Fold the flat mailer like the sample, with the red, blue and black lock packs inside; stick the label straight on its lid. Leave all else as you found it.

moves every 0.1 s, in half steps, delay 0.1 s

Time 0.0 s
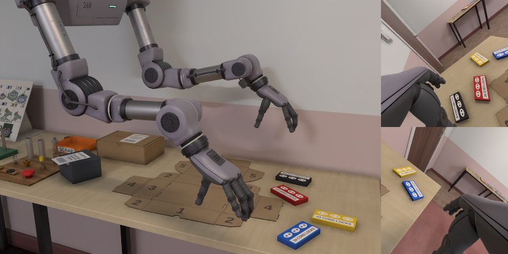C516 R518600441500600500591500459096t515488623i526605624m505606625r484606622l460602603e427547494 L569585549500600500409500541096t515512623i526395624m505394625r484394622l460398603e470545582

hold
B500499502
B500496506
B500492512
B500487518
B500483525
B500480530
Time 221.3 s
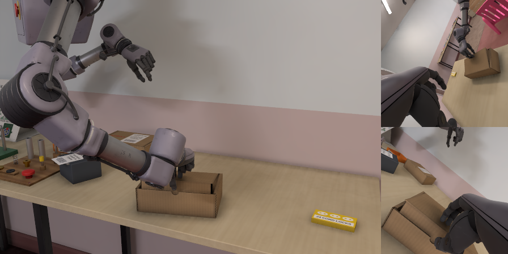C516 R488608492504597525513475596034t515524624i523572625m505573625r489540563l473538557e432531413 L460550591548588506448523582041t515492618i524416620m505456574r489460566l473462559e357548617

R500510500477500504500m500498500
R500510500477500504500
R498512501475500505500m500498500
R499514503474500503500
R501514502483500503500
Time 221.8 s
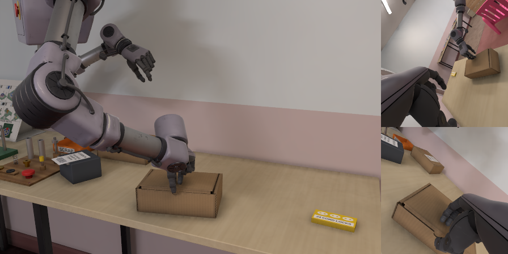C516 R488610492501600505514495599032t515524624i523571625m505571625r489540563l473538557e437532413 L460550591548588506448523582041t515492618i524416620m505456574r489460566l473462559e357548617

R502512499
hold
Ri500499500
hold
hold
R499470503502502499500t500498500i500501500m500501500
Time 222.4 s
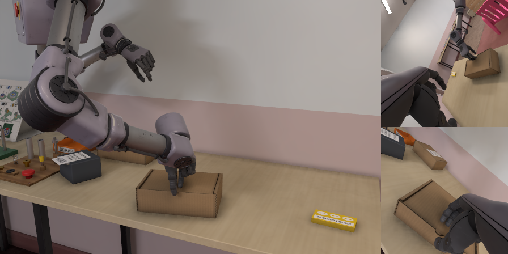C516 R488612492500600500514500599032t515524624i523571625m505571625r489540563l473538557e438534415 L460550591548588506448523582041t515492618i524416620m505456574r489460566l473462559e357548617

R499444507505502497500
R503442514513506495500t500498500m500501500r500500501l500500501
R505458525521508493500i500501500m500501500r500500502l500500502
R503468533525512491500r500500503
R503472533526512490500l500500502
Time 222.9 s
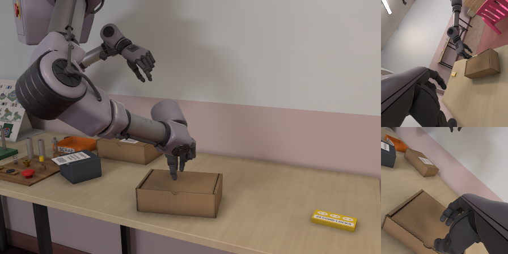C516 R489600497505599514519486597035t515522624i523572625m505572625r489540565l473538558e439527409 L460550591548588506448523582041t515492618i524416620m505456574r489460566l473462559e357548617

R504476532527512491500
R504478532527512491500
R505478534529514490500
R504480532526512490500
R504488519515508494500
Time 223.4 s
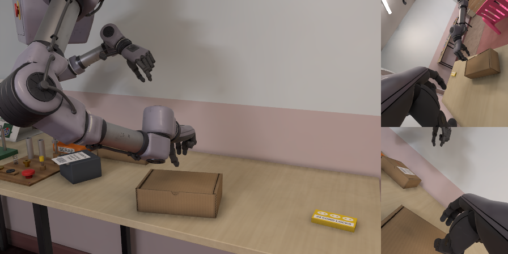C516 R491593506515593535527462588036t515522624i523572625m505572625r489540566l473538559e428531413 L460550591548588506448523582041t515492618i524416620m505456574r489460566l473462559e357548617

hold
hold
R498500501
hold
hold
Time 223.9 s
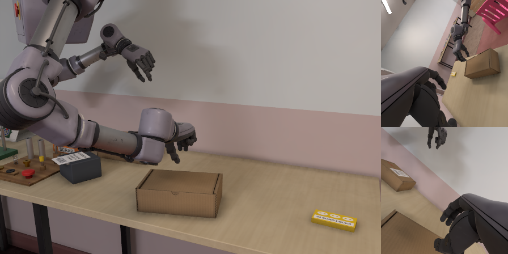C516 R491592508518591538529458586036t515522624i523572625m505572625r489540566l473538559e424534417 L460550591548588506448523582041t515492618i524416620m505456574r489460566l473462559e357548617

hold
B497502499
B492508496
B485515492
B479520488
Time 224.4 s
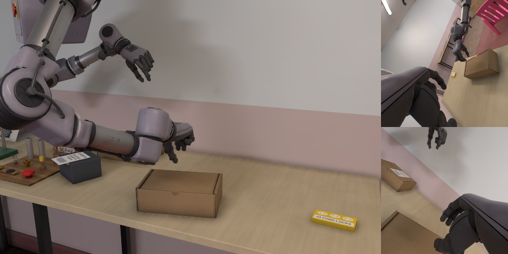C516 R487592508518591538529458586036t515522624i523572625m505572625r489540566l473538559e418534417 L457550592548588505449523583041t515492618i524416620m505456574r489460566l473462559e354548619

B473526485
B468531482
B464536480
B460540478
B457543476
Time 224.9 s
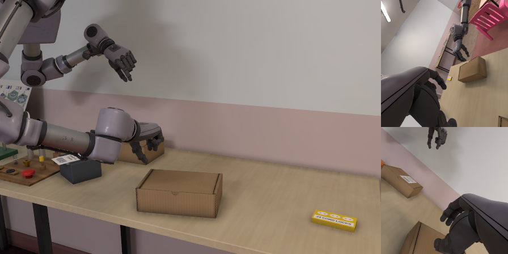C516 R465592509520591537535458584036t515522624i523572625m505572625r489540566l473538559e395534422 L440550594548588502454523586041t515492618i524416620m505456574r489460566l473462559e341548626

R500500500 B454546474
B452549473
B450550472
B450550472
B450551472
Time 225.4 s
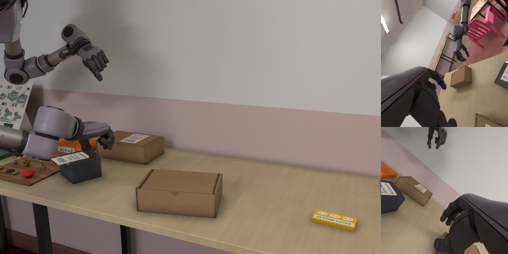C516 R429592514524591535543458580036t515522624i523572625m505572625r489540566l473538559e352534434 L412550601548588497463523590041t515492618i524416620m505456574r489460566l473462559e318548642

B451549473
B452548473
B455545474
B458543476
B461539478
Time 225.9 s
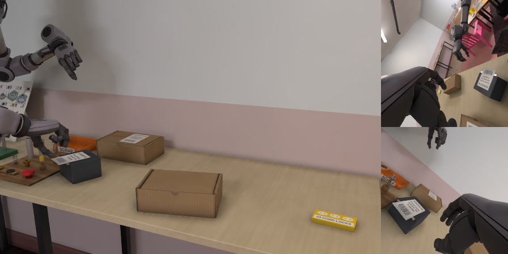C516 R390592523527591532551458575036t515522624i523572625m505572625r489540566l473538559e300534454 L383550612548588492473523593041t515492618i524416620m505456574r489460566l473462559e291548665

B464535480
B470530483
B476524486
B481518490
B486512493
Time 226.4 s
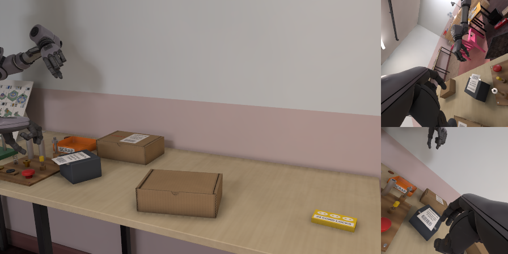C516 R371592530529591530555458572036t515522624i523572625m505572625r489540566l473538559e279534465 L369550619547588489478523595041t515492618i524416620m505456574r489460566l473462559e281548676

B493506496
hold
hold
hold
hold
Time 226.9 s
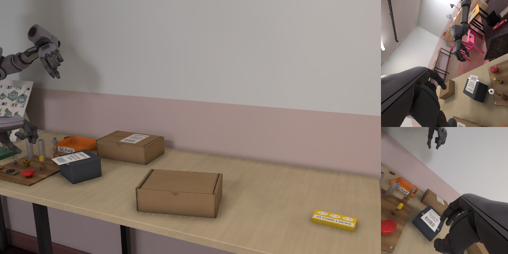C516 R367592530530591530556458571036t515522624i523572625m505572625r489540566l473538559e273534468 L366550620547588489479523595041t515492618i524416620m505456574r489460566l473462559e278548679

hold
hold
R505508513509506492500
R513514527519510485500
R514518536523512480500
R516518532523514480500
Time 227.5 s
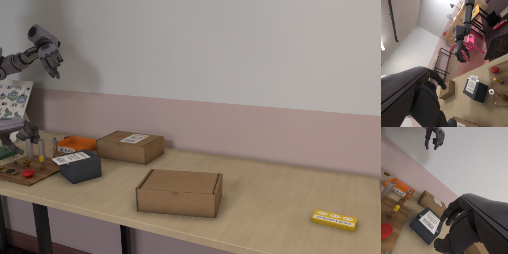C516 R369594533535587535556451566036t515522624i523572625m505572625r489540566l473538559e269539476 L366550620547588489479523595041t515492618i524416620m505456574r489460566l473462559e278548679

R515518531521514481500
R515518531521512481500
R514518533521512481500
R515518531522512483500
R509512520515508489500
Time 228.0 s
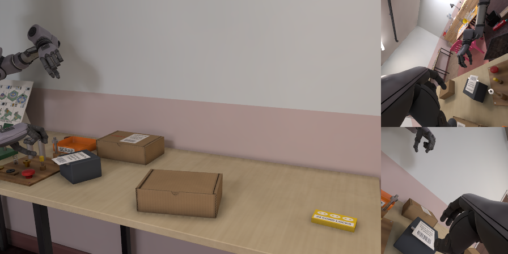C516 R374598543556568547551427545036t515522624i523572625m505572625r489540566l473538559e266550505 L366550620547588489479523595041t515492618i524416620m505456574r489460566l473462559e278548679

hold
hold
hold
R507538508
R514572517
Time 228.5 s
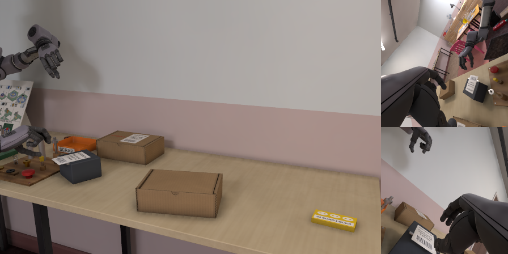C516 R375600545559564548550423540036t515522624i523572625m505572625r489540566l473538559e268552508 L366550620547588489479523595041t515492618i524416620m505456574r489460566l473462559e278548679

R525570525
R531548526
R534526527
R531510526
R519502517
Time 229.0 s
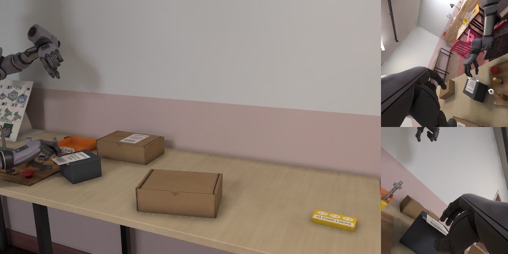C516 R382613552560564549550423540036t515522624i523572625m505572625r489540566l473538559e279558516 L366550620547588489479523595041t515492618i524416620m505456574r489460566l473462559e278548679

hold
hold
hold
Rt500502500i500498500m500498500
Rt500506500i500495500m500495500
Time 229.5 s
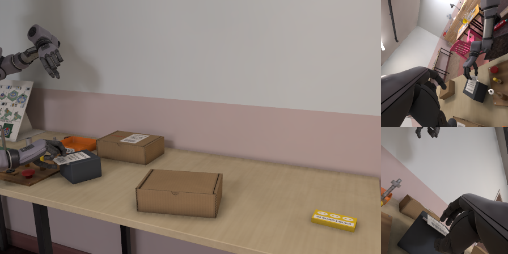C516 R384613553559564548550423540036t515522624i523572625m505572625r489540566l473538559e280558517 L366550620547588489479523595041t515492618i524416620m505456574r489460566l473462559e278548679

hold
Rt500505500i500495500m500495500
Rt500505500i500495500m500495500
Rt500504500i500495500m500495500
Rt500504500i499495500m500495500
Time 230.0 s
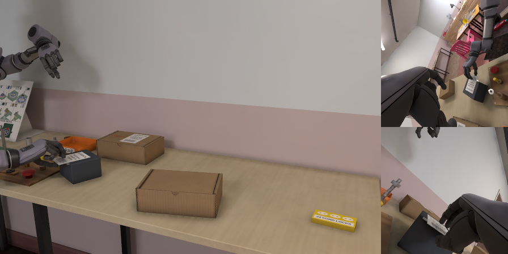C516 R384613553559564548550423540021t515529625i522565625m505565625r489540566l473538559e280558517 L366550620547588489479523595041t515492618i524416620m505456574r489460566l473462559e278548679

Rt500505500i499495500m500495500
Rt500505500i499494500m500495500
Rt500505500i499494500m500495500
Rt500505500i499494500m500495500
Rt500505500i499494500m500495500
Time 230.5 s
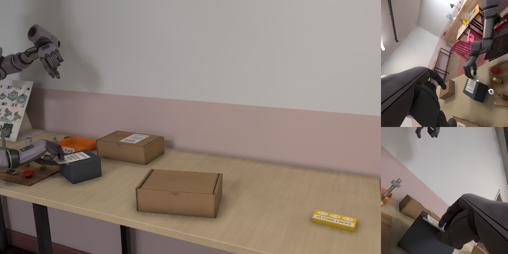C516 R384613553559564548550423540006t515536625i521557626m505557625r489540566l473538559e280558517 L366550620547588489479523595041t515492618i524416620m505456574r489460566l473462559e278548679

Rt500506499i500499499m500500499
Rt501505498i500496498m500497498
Rt501509497i499493497m500495498r500500498l500500498
Ri499491497m500494498r500500497
Rr500500497l500500497
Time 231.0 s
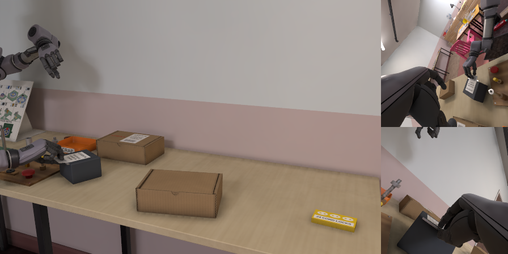C516 R384613553560564549550423540001t515539624i521555626m505555625r489540565l473538558e280558517 L366550620547588489479523595041t515492618i524416620m505456574r489460566l473462559e278548679

Rr500500497
Rr500500497l500500498
Rr500500497l500500498
Rr500501497l500500498
R500502500r500501497l500501498
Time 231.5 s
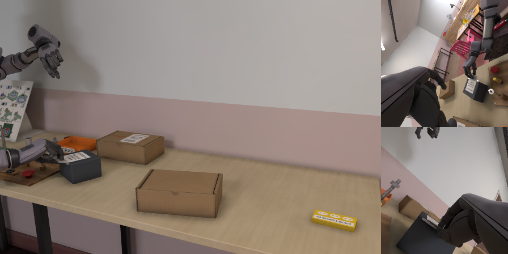C516 R384613553560564549550423540000t515539624i521554626m505555625r489540560l473538555e280558517 L366550620547588489479523595041t515492618i524416620m505456574r489460566l473462559e278548679

R500490500
R500476500r500501498l500501498
R500464500
R499458498t501507497r500501499l500501498
R499450498
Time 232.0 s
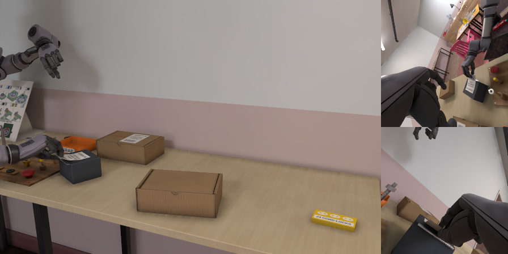C516 R384607553559564548550424541000t515541624i521552625m505553625r488542556l472539552e276557516 L366550620547588489479523595041t515492618i524416620m505456574r489460566l473462559e278548679

R500440500
R500434500
R500432500
R501432502
R501436502
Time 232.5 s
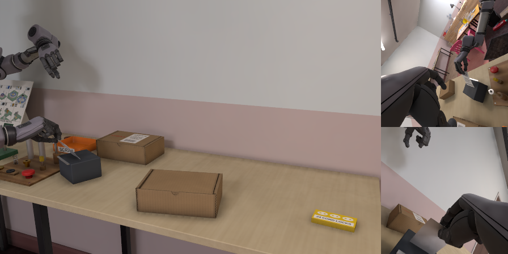C516 R384592553559565548550424541000t515540623i521552625m505553625r488543556l472540551e271554513 L366550620547588489479523595041t515492618i524416620m505456574r489460566l473462559e278548679

R500460500
hold
hold
R501500502
B501499500
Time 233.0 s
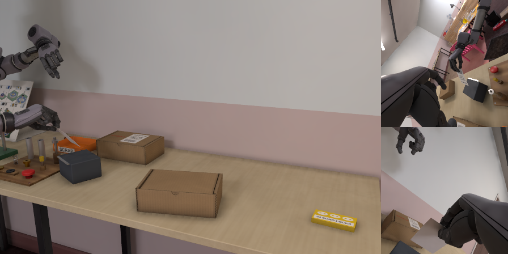C516 R384584553559564548550424541000t515540623i521552625m505553625r488543556l472540551e269553510 L366550620547588489479523595041t515492618i524416620m505456574r489460566l473462559e278548679

B504495503
B509488509
B516480516
B523472521
B529465526
